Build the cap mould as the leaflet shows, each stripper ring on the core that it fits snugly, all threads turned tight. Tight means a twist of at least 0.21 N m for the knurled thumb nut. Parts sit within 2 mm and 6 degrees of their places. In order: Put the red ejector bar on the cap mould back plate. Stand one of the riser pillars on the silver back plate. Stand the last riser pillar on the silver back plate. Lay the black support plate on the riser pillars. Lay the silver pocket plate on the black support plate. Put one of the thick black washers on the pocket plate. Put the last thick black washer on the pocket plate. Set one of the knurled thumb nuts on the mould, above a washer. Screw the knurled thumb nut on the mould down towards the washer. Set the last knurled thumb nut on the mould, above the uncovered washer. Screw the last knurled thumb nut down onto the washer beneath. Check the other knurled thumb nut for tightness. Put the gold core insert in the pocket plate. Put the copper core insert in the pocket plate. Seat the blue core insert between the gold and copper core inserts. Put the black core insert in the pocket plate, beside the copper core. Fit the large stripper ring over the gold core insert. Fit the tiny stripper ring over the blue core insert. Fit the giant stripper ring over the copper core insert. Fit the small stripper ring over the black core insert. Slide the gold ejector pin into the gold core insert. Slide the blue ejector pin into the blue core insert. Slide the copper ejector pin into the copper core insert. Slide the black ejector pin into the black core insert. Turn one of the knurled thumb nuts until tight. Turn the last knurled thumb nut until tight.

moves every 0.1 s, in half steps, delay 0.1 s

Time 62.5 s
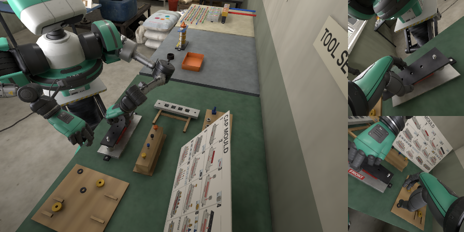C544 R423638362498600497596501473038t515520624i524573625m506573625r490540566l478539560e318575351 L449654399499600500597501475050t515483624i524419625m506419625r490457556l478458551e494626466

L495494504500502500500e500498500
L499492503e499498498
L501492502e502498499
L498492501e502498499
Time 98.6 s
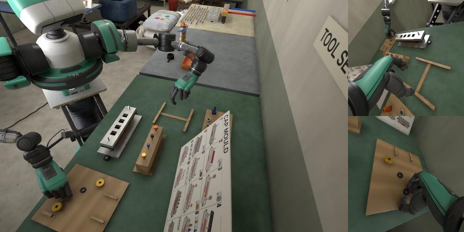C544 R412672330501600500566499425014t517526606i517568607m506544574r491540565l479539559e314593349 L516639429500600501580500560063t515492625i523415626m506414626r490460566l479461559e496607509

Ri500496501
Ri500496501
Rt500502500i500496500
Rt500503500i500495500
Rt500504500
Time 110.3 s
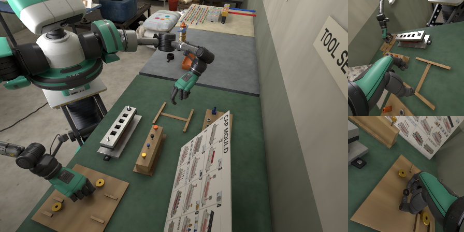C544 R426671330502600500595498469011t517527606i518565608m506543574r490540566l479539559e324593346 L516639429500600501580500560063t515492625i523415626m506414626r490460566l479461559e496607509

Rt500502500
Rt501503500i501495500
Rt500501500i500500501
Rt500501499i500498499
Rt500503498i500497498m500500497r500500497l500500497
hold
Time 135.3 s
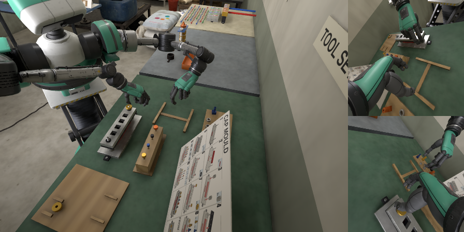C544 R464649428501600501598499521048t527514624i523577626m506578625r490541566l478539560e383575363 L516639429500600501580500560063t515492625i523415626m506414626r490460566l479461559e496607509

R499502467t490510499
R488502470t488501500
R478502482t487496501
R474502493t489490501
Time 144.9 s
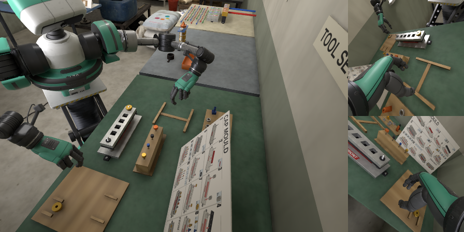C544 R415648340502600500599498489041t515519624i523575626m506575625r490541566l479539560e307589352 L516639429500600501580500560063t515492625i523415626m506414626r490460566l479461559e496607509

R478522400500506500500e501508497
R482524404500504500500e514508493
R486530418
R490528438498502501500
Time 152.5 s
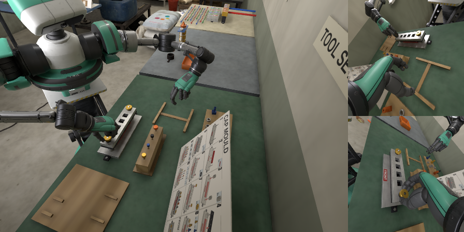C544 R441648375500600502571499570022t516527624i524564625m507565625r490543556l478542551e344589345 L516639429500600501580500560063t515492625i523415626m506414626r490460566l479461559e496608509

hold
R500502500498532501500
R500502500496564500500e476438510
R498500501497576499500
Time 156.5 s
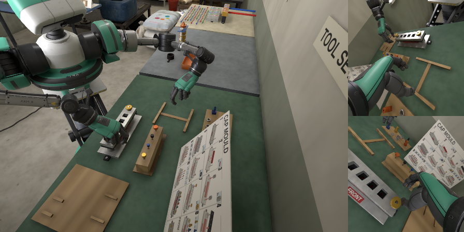C544 R449648371501600500600499496035t510527623i524577626m507577625r490540566l478539559e346573349 L516639429500600501580500560063t515492625i523415626m506414626r490460566l479461559e496607509

R482502518t504487502
R487502524t506488502
R497502530t510490502
R507500528t512496501e516488505
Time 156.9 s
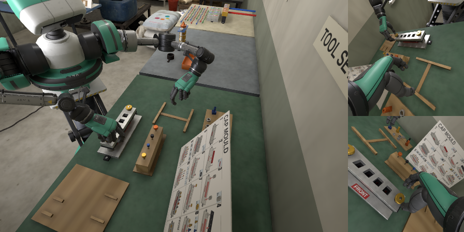C544 R446648374501600500600499496052t508510624i524577626m507577625r490540566l478539559e345573349 L515639429500600501580499560063t515492625i523415626m506414626r490460566l479461559e496607509

R516500523t512502500
R522498514t509507500
R525498501t504509500
R522500491t500510500
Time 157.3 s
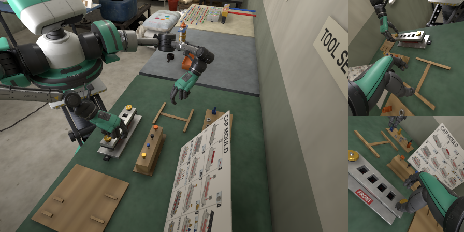C544 R450648378501600501600499496053t523509625i524577626m507577625r490540566l478539559e350572350 L516639429500600501580500560063t515492625i523415626m506414626r490460566l479461559e496607509

R518500482t497510499
R511500477t495509499
R502500472t493507499
R492500470t490503500
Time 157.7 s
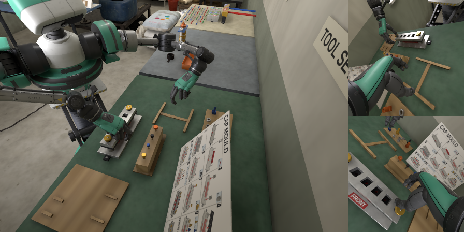C544 R452648375501600501600499496040t527522623i524577626m507577625r490540566l478539559e351573349 L516639429500600501580500560063t515492625i523415626m506414626r490460566l479461559e496607509

R482500477t489498501
R476500487t486493501
R472502498t487488501
R472502507t489483502
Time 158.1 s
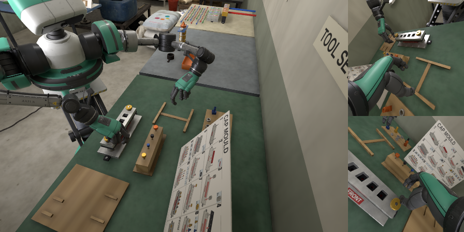C544 R449648371502600500600498496033t512529622i524577626m507577625r490540566l478539559e346573349 L516639429500600501580500560063t515492625i523415626m506414626r490460566l479461559e496607509

R477502518t495482502
R485502523t501484502e497490504
R497502526t505490501
R508500525t507496501
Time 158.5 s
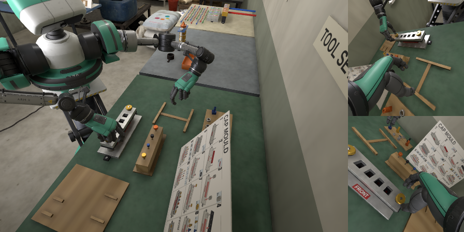C544 R446648375501600500600499496053t507509624i524577626m507577625r490540566l478539559e345572349 L515639429500600501580500560063t515492625i523415626m506414626r490460566l479461559e496607509

R516500519t507501500
R520498510t508506500
R524498499t507510500
R525498492t505514500
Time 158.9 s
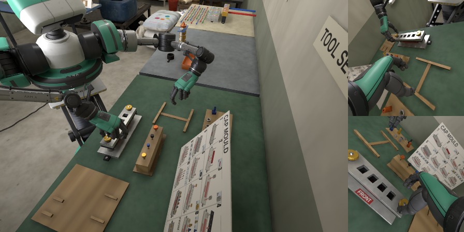C544 R449649378501600501600499496061t517502624i524577626m507577625r490540566l478539559e350572350 L515639429500600501580500560063t515492625i523415626m506414626r490460566l479461559e496607509

R521498483t501518500
R515500475t496520500
R503500470t493516499
R493500468t488513499
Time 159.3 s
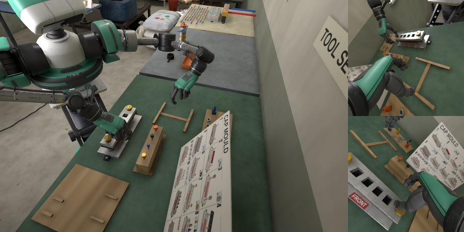C544 R452648375501600501600499496042t527520624i524577626m507577625r490540566l478539559e351573349 L516639429500600501580500560063t515492625i523415626m506414626r490460566l479461559e496607510

R484502472t486505499
R477502485t488497500
R474502497t491493501e480494501
R474500506t494488502
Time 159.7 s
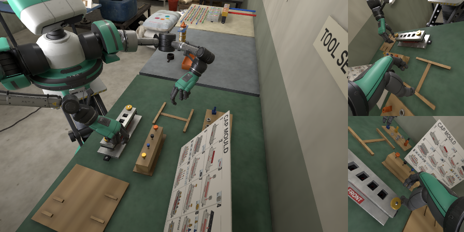C544 R449648371501600501600499496032t511530622i524577626m507577625r490540566l478539559e346573349 L516639429500600501580500560063t515492625i523415626m506414626r490460566l479461559e496607509

R479502517t498486502
R483502520t503484502
R471500519t506485502
R461498515t510490502
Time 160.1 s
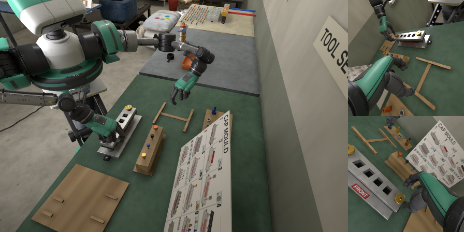C544 R444649374501600501600499496048t507515624i524577626m507577625r490540566l478539559e343572349 L516639429500600501580500560063t515492625i523415626m506414626r490460566l479461559e496607509

R472496507t508497501
Rt505503500
Rt502505500
hold
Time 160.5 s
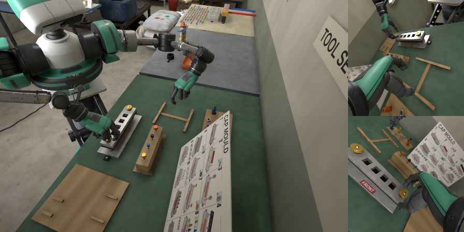C544 R441648375501600500600499496048t515514624i524577626m507577625r490540566l478539559e340572349 L516639429500600501580500560063t515492625i523415626m506414626r490460566l479461559e496607509

R500500500
hold
hold
hold
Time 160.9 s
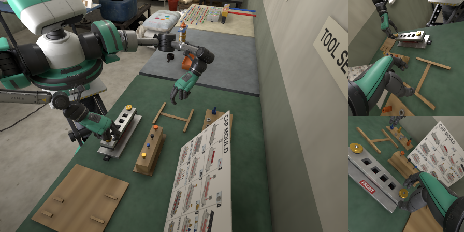C544 R441648375501600500600499496046t515516624i524577626m507577625r490540566l478539559e340572349 L516639429500600501580500560063t515492625i523415626m506414626r490460566l479461559e496607509

R519504524
R540506545498500501500
R559504534e571490510
R565500506
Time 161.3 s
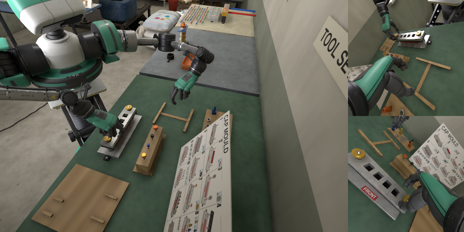C544 R448649381500600500600500496046t515516624i524577626m507577625r490540566l478539559e350571350 L516639429500600501580500560063t515492625i523415626m506414626r490460566l479461559e496607509

R554498474
R534500452
R499500462
R473500486
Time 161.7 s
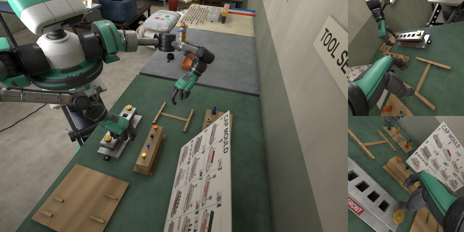C544 R455649374501600500600499496045t515517624i524577626m507577625r490540566l478539559e354573350 L516639429500600501580500560063t515492625i523415626m506414626r490460566l479461559e496607509

R473498491
R480500486e479494499
R477502485t498491501
R473502491t498488501
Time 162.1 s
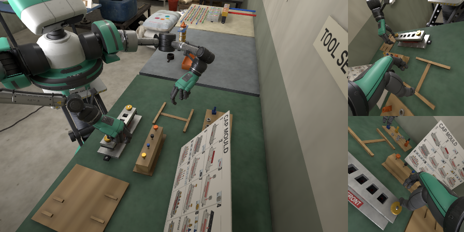C544 R452649372501600500600499496036t515526623i524577626m507577625r490540566l478539559e349573349 L516639429500600501580500560063t515492625i523415626m506414626r490460566l479461559e496607509

R470502499t499486501
R471504510t502483501
R477502522t504484501
R487500529t507489501
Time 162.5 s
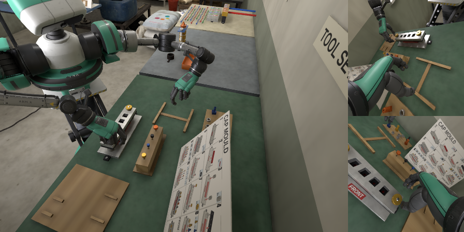C544 R446649372501600500600499496051t510511624i524577626m507577625r490540566l478539559e345573349 L515639429500600501580500560063t515492625i523415626m506414626r490460566l479461559e496607509

R500498527t507496500
R509500522t505501500
R515500517t502505500
R520500510t501508500
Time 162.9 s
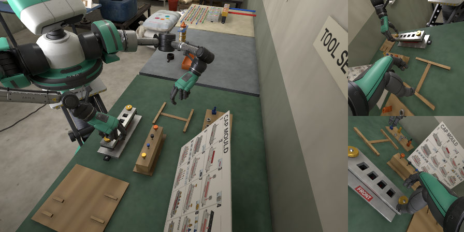C544 R448649378501600500600499496056t518506624i524577626m507577625r490540566l478539559e348572349 L516639429500600501580500560063t515492625i523415626m506414626r490460566l479461559e496607509

R522500500t499510500
R522500491t498512500
R518500482t495514500
R514500473t492514500e503498501
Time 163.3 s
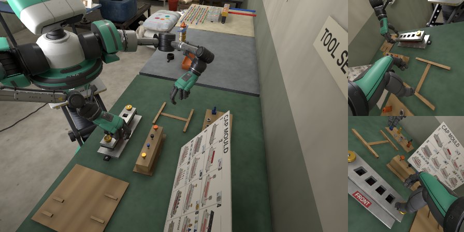C544 R452649377500600500600500496051t524511625i524577626m507577625r490540566l478539559e352573349 L516639429500600501580500560063t515492625i523415626m506414626r490460566l479461559e496607509

R503500470t490512499
R493500468
R481502476t487500499
R475502485t491495500
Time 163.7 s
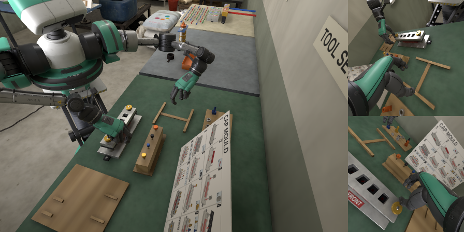C544 R451649372501600500600499496034t515528623i524577626m507577625r490540566l478539559e350573349 L516639429500600501580500560063t515492625i523415626m506414626r490460566l479461559e496607509

R472502498t493491501
R475502508t498489501
R482500518500500500500t501489501
R484500521t505489501
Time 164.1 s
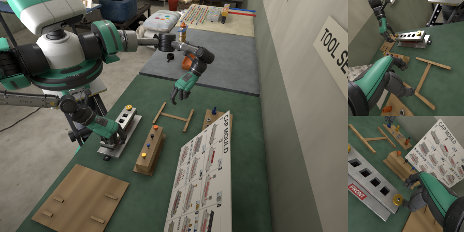C544 R447649373501600499600499496042t505520623i524577626m507577625r490540566l478539559e345573349 L516639429500600501580500560063t515492625i523415626m506414626r490460566l479461559e496607509

R474498519t508491501
R464496513t511496501e470494502
R473496504t507500501
Rt503503501
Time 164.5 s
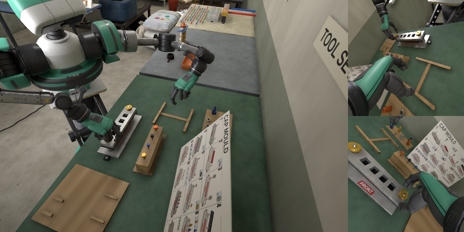C544 R441649375501600500600499496050t515512624i524577626m507577625r490540566l478539559e340572349 L515639429500600501580500560063t515492625i523415626m506414626r490460566l479461559e496608509

Rt500504500
hold
hold
hold
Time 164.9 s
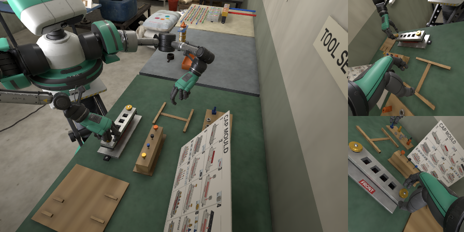C544 R441649375501600500600499496046t515516624i524577626m507577625r490540566l478539559e340572349 L516639429500600501580500560063t515492625i523415626m506414626r490460566l479461559e496608509

R500502500
R501504497t500502500i500497500m500497500
Rt500504500i500495500m500495500
Rt500504500i500495500
Rt500504500i500494500m500495500
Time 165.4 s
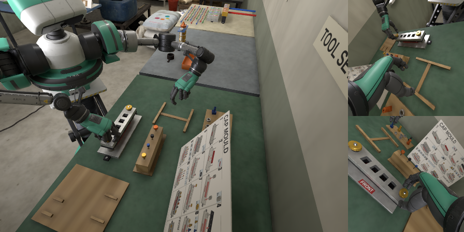C544 R441650375501600500600499496039t515519624i524573626m507573625r490540566l478539559e341573349 L516639429500600501580500560063t515492625i523415626m506414626r490460566l479461559e496608509

Rt500504500i500494500m500495500
Rt500504500i500494500m500495500
Rt500504500i500494500m500495500
Rt500504500i500494500m500495500
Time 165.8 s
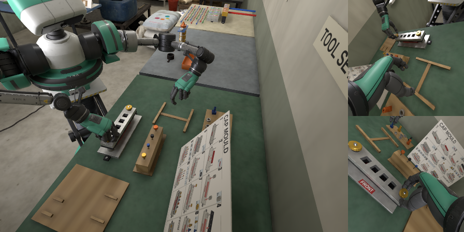C544 R441650375501600500600499496029t515523624i524567626m507568625r490540566l478539559e341573349 L516639429500600501580500560063t515492625i523415626m506414626r490460566l479461559e496608509

Rt500504500i500499500m500495500
Rt500504500m500499500
Rt500501500i499496499m500499499
Rt501511497i498490497m499494497r500500498l501500499
Rt502522493i498484496m499487495r500500497l501500497
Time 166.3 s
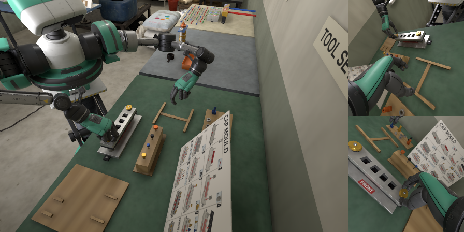C544 R441650375501600500600499496022t516527624i524565626m506564625r490540565l479539558e341573349 L516639429500600501580500560063t515492625i523415626m506414626r490460566l479461559e496608509

Rt503530489i497481494m499484494
R497500499500506500500t502525491i498484495m500487495r500500497
R498500501500532500500t501521493i498486495m500490496r500500497l501501497
R498500501500560500500t502524492i497485495m500489495
R498500501500574500500t503527490i496484494m499487494r500500497e541488507
